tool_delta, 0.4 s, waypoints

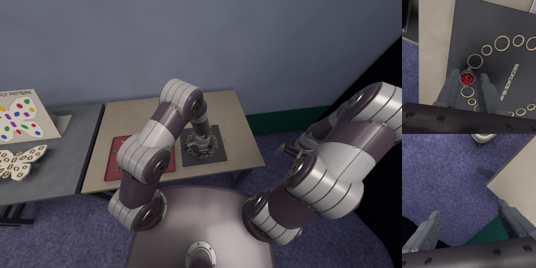R 416 650 285, -1 100 0, -87 0 49, 94. L 5 735 356, -1 100 0, -17 0 99, 34. Base. Camera 787, 0 83 55, 100 0 0

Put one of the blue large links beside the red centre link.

R500501500500500500500 L641509493500500448500
